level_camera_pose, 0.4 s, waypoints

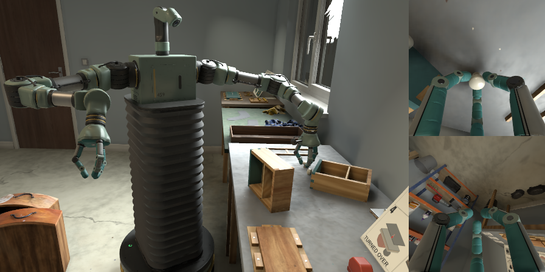R -335 374 772, 5 82 -57, 97 9 22, 18, tips 0 -17 146, 15 8 146, -15 9 147. L 477 521 1206, 1 100 0, -81 1 59, 25, tips 0 20 146, 18 -10 146, -17 -9 146. Base. Camera 1365, 0 31 95, 100 -1 0
R416594443505582443597509522018t500500500i500500500m500500500 L619630551501600500419501559025t500500500i500500500m500500500 B500500500

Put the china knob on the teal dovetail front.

R419593444506582443597508522010t500505500i497498500m505497499 L619629551501600500419501559010t500490496i487507494m513507494
